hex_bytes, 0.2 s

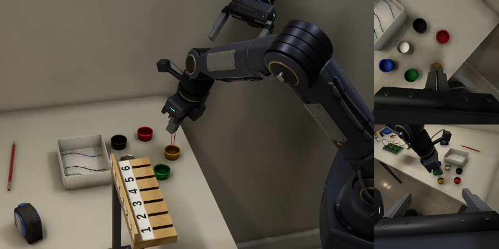R 167 749 1326, -47 60 -64, -79 4 61, 110. L 31 902 1173, -27 94 20, 60 0 80, 2. Camera 992, 4 60 80, 100 -7 0

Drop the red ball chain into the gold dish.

8008008008008008000007AA80A90F800800800F20
